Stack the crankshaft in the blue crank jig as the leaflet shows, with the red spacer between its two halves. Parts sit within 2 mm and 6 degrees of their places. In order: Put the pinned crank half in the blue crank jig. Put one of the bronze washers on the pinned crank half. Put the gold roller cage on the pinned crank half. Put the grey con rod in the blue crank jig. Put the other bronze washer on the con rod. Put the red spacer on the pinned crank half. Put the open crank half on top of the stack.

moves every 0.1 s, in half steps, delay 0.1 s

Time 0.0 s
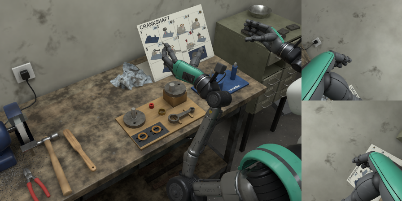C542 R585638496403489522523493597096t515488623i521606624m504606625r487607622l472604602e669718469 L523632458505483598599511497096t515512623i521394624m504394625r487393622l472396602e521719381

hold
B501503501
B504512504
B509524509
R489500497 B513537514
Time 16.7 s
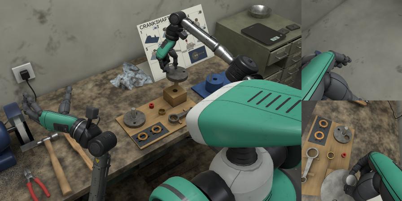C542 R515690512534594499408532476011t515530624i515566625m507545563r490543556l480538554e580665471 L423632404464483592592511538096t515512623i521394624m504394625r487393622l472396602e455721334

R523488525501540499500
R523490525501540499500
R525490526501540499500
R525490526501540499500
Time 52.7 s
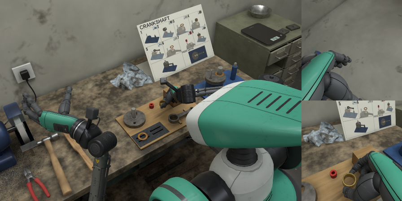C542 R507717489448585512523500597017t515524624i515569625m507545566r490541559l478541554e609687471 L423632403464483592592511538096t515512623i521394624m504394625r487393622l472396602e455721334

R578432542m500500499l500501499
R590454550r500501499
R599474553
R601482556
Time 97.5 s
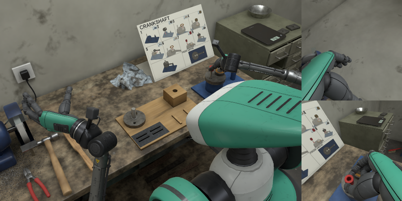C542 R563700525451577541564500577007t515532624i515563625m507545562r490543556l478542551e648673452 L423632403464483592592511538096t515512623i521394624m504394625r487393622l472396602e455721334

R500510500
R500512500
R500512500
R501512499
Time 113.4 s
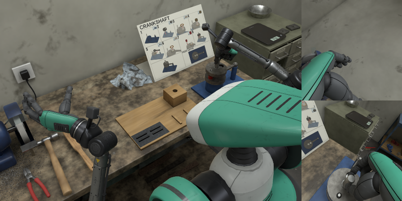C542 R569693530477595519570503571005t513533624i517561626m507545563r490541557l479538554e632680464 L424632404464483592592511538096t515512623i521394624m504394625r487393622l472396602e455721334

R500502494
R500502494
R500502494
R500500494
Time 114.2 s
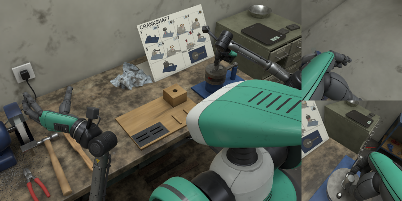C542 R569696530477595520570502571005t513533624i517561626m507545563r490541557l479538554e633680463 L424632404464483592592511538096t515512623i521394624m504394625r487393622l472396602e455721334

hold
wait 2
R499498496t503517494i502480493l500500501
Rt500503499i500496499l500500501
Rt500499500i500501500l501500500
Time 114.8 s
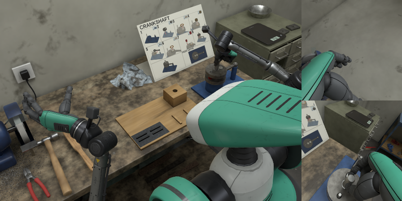C542 R569696530477595520570502571005t513533624i516562626m507545563r490541557l479538554e633680463 L424632404464483592592511538096t515512623i521394624m504394625r487393622l472396602e455721334

Rt501498500l501500500
Rt500498500i500500499
Rt500497500i500500499
Rt500493500i500505499m500499503r500500502l500500501
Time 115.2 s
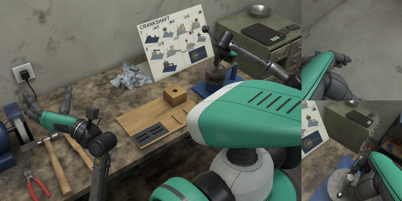C542 R569695530477595520570502571008t513531624i516565626m507545563r490541557l479538554e633680463 L424632403464483592592511538096t515512623i521394624m504394625r487393622l472396602e455721334

Rt502488500i500512499m500499507r500497503l500500502
Rt502488500i500513499m500498507r500499506l500501504
Ri499507500m499500506r500500504
Ri499501500m499500504r500500503l501501503
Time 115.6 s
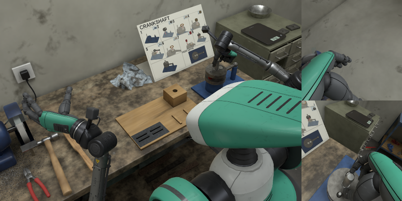C542 R569695530477595520570502571024t514520624i516576625m507543569r490539560l478538556e633680463 L423632403464483592592511538096t515512623i521394624m504394625r487393622l472396602e455721334

Rr500500502
R501492499m500500502r500500502
R507472493r500500502
R513448488r500500502
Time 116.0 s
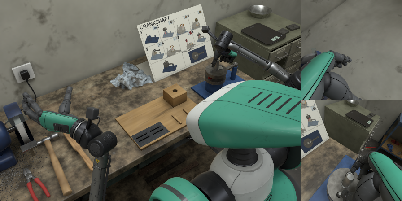C542 R569695530477595520570502571028t514517624i515577625m506543573r490540564l479539559e633680463 L424632403464483592592511538096t515512623i521394624m504394625r487393622l472396602e455721334

R520422484
R525410480e497476503
R522416480e504458499
R521428481e513444493
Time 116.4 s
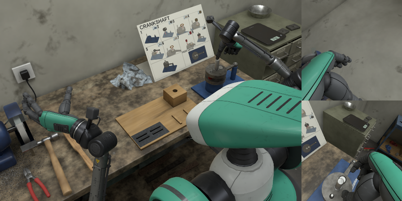C542 R573681527477595520570502571028t514517624i515577625m506543574r490540566l479539559e632677464 L424632403464483592592511538096t515512623i521394624m504394625r487393622l472396602e455721334

R520438484e516446488 Le500500503
R517448486e513454488 Le501500504
R512464492e507470490
R506482497e503482494
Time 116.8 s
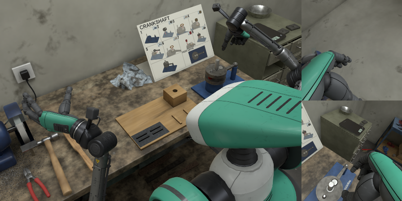C542 R577668523477595520570502571028t514517624i515577625m506543574r490540566l479539559e635666462 L424632403464483592592511538096t515512623i521394624m504394625r487393622l472396602e455721335

Re501496499
R500498500
hold
hold
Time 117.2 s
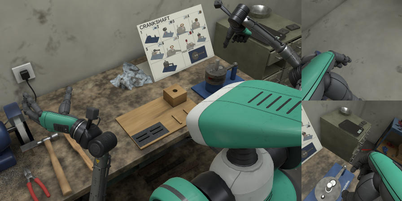C542 R577666523477595520570502571028t514517624i515577625m506543574r490540566l479539559e635665461 L424632403464483592592511538096t515512623i521394624m504394625r487393622l472396602e455721335

hold
hold
hold
hold
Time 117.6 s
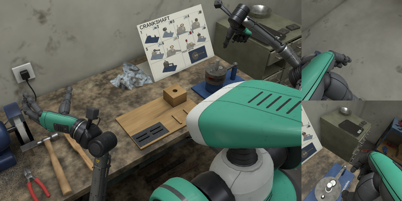C542 R577666523477595520570502571028t514517624i515577625m506543574r490540566l479539559e635665461 L424631403464483592592511538096t515512623i521394624m504394625r487393622l472396602e455721335

hold
hold
hold
hold
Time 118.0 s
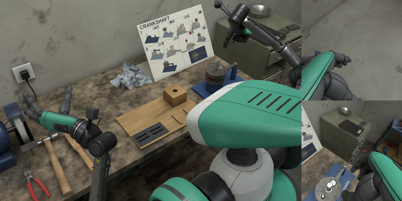C542 R577666523477595520570502571028t514517624i515577625m506543574r490540566l479539559e635665461 L424632403464483592592511538096t515512623i521394624m504394625r487393622l472396602e455721335

done
